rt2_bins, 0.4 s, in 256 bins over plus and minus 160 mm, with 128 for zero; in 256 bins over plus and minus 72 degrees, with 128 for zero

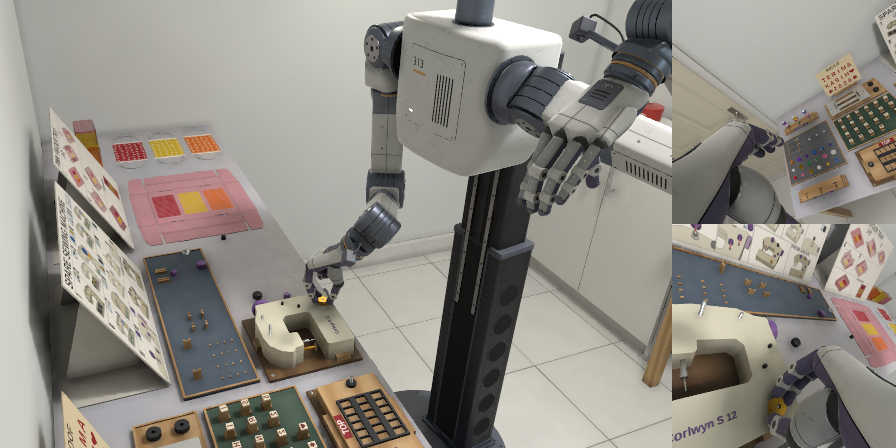R 344 -33 67, 0 0 -100, 57 -82 0, 15, tips 15 31 124, 24 61 125, 6 61 125, -10 43 56, -22 42 51. L 320 473 535, 0 0 -100, -100 0 0, 96, tips 15 12 123, 21 -106 124, 4 -106 125, -13 -107 122, -28 -104 102. Base. Camera 939 921 859, -48 -74 -48, -85 53 4

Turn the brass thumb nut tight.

0 128 128 128 128 128 143 190 127 121 129 129 135 129 128 133 129 128 128 128 128 128 128 128 128 128 128 128 128 0 128 128 128 128 128 128 128 128 128 128 128 128 128 128 128 128 128 128
